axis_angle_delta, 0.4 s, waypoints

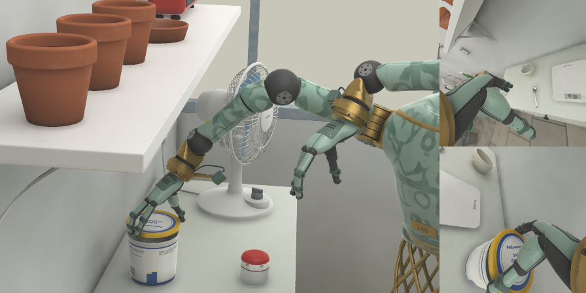R 465 -416 928, 0 -12 -99, 100 0 0, 81, tips 13 -20 98, 18 97 100, 4 100 100. L 399 -40 1132, 0 0 -100, -100 0 0, 81, tips 13 10 103, 18 -89 104, 3 -89 105. Camera 1239 725 1566, -60 -73 -31, -78 62 3

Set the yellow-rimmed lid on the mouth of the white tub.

right position: -0.2 0.1 -1.0; rotation: -0.93 -0.27 0.23 2.2; thumb: -0.1 0.2 0.1; index: -0.1 -0.7 0.2; middle: 0.0 -0.5 0.1
left position: 0.0 0.0 0.0
